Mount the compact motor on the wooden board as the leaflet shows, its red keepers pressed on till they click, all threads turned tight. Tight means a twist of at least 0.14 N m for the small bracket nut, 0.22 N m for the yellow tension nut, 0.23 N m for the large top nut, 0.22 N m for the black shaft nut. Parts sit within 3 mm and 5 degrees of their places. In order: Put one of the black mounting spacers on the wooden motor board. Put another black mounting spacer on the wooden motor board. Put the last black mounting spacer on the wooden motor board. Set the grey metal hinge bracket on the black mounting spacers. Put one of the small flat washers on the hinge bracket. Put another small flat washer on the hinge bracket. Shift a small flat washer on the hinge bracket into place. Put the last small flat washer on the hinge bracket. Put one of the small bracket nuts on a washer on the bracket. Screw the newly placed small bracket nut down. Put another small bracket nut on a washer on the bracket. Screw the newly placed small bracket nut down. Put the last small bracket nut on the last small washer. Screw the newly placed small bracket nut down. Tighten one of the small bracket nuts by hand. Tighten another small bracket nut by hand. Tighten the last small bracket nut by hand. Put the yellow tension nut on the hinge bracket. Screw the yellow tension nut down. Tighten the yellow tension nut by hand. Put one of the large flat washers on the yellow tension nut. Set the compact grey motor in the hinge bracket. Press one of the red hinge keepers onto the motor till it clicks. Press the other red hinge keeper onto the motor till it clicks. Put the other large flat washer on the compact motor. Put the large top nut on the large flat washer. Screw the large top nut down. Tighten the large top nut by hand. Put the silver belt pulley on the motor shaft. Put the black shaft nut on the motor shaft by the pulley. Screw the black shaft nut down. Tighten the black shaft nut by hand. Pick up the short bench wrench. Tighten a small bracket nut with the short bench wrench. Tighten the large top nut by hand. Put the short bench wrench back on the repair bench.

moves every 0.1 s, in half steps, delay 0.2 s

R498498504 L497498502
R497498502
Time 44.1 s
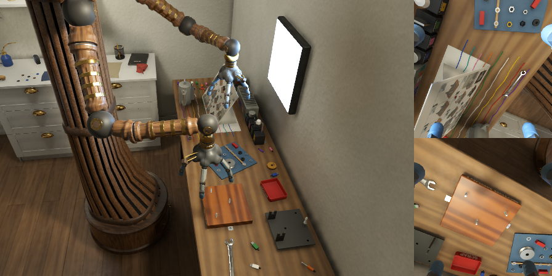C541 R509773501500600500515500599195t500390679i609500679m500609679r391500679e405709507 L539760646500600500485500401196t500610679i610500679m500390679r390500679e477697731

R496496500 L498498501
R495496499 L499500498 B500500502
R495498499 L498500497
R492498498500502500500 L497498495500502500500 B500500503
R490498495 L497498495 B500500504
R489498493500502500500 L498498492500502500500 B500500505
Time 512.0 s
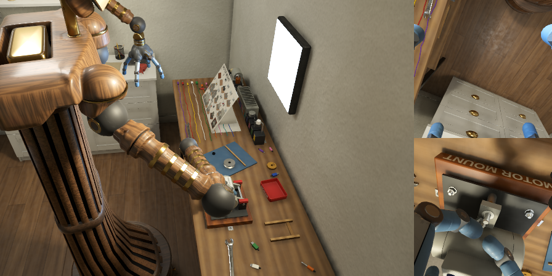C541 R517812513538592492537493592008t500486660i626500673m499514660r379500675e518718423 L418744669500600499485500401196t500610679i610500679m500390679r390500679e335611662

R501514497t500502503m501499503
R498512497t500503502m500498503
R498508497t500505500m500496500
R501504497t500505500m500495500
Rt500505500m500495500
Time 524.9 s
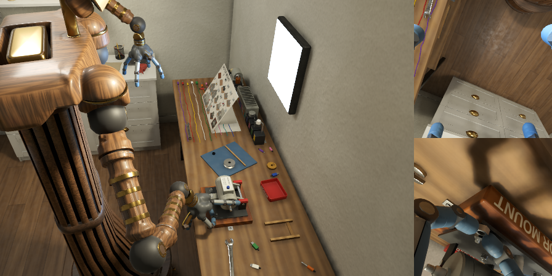C541 R519832492554583517482492598013t500479663i637500666m500511662r361500664e465736384 L419744669500600500485500401196t500610679i610500679m500390679r390500679e336611662

Ri502500499r502500501
Rr502500501
R499500498r502500502
R500500496i499500500r504500502e490502499
Ri498500501r503500502e489502497
R499498494i497500502r501500500
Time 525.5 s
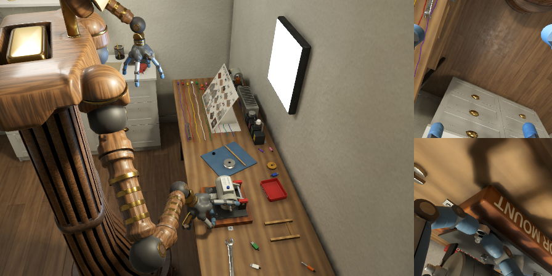C541 R519832491554583517481492598013t500480663i636500665m500512662r366500667e464736384 L419744669500600500485500401196t500610679i610500679m500390679r390500679e336611662

Ri496500503r501500500
R500496496
R501496497
R501494497
R499490498
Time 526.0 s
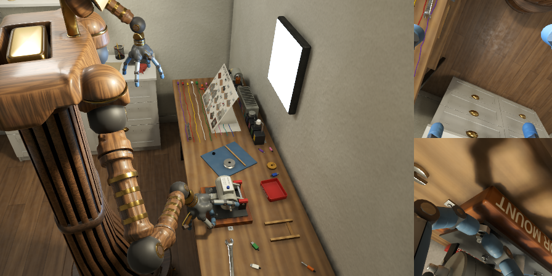C541 R519831491554583517482492598012t500480663i632500669m500512662r369500669e464735384 L419744669500600500485500401196t500610679i610500679m500390679r390500679e336611662

R497486499
R497484499
R499484498
R499484498
R499486498
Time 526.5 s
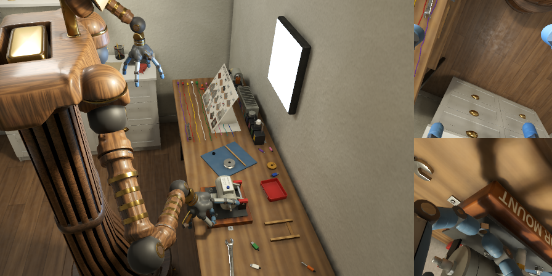C541 R519828491554583517482492598011t500481662i631500669m500512662r369500669e464734383 L418744669500600500485500401196t500610679i610500679m500390679r390500679e336611662

R501490497
hold
hold
hold
R493490497
R491478496500502500500
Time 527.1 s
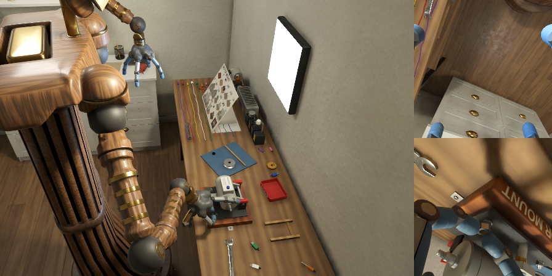C541 R520826491554583517481492598011t500481662i631500669m500512662r369500669e465733382 L419744669500600500485500401196t500610679i610500679m500390679r390500679e336611662

R489466497501504502500
R488460500503506501500
R487460506503506501500
R488464512503506501500e493510504
R490472515504512502500e491524512
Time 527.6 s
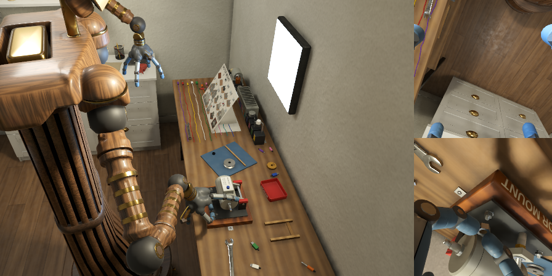C541 R517818490554583516485490598011t500481662i631500669m500512662r369500669e464731380 L419744669500600500485500401196t500610679i610500679m500390679r390500679e336611662

R493482519506518506500
R495486526507522508500e510534532
R493488535507524508500e528534542
R494488541507526508500e518546550
R494488541509526506500i499500500
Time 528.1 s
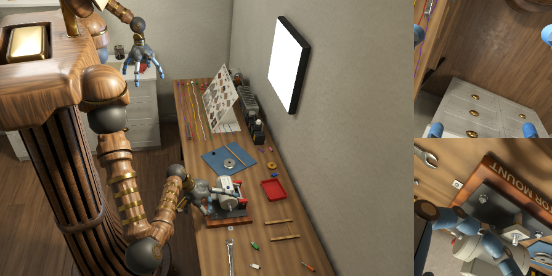C541 R515812496552585513500485599011t500481662i631500669m500512662r369500669e465739387 L418744669500600500485500401196t500610679i610500679m500390679r390500679e336611662

R494488536508524505500t500502499i498500501m501497498r501500501
R494490532506520506500i496500502m501496498r503500503
R497494523505516504500t500503498i495500503r505500503
R500498516504512502500t500502499i496500502m500497498
R506502517503510501500t500501499i501500500m500498498r501500500
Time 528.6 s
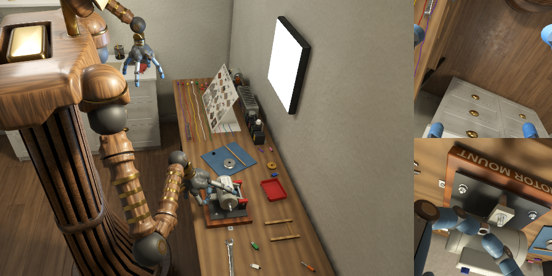C541 R514810506549587508521480596011t500481662i629500670m500512662r370500669e464750398 L418744669500600499485500401196t500610679i610500679m500390679r390500679e336611662

R508504521501508502500i503500498r497500498
R510506520501506502500i504500498m499497498r496500498
R510506513503506501500m499498499r496500498
R506504506
hold
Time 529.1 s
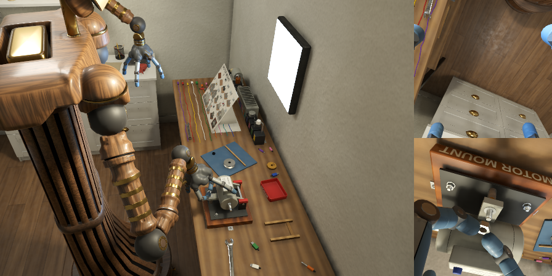C541 R516811512547588505531478593011t500481662i630500670m500511662r371500670e463758407 L419744669500600499485500401196t500610679i610500679m500390679r390500679e336611662

Ri501500499m500498499
hold
hold
R500500500498500504500
R503502501496500509500
